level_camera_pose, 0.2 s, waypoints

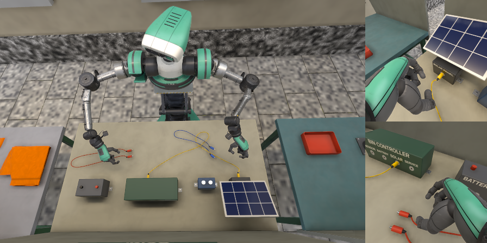R -444 1136 316, 48 87 7, 14 0 -99, 28, tips 15 17 123, 16 76 121, 6 43 65, -9 41 58, -22 41 52. L 274 1050 294, -22 88 -41, -87 0 49, 16, tips 17 -25 106, 17 -69 108, 6 -44 74, -10 -41 66, -22 -39 60. Base. Camera 1211, -3 90 44, 100 3 0
R389784329548587507514500401028t500500500i500500500m500500500r500500500l500500500 L569763324478588459413500549016t500500500i500500500m500500500r500500500l500500500 B500500500

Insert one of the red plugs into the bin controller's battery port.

R389786328546588507516500401028m500501498r499501499l500501498 L569762324477588459413500549016i500499500
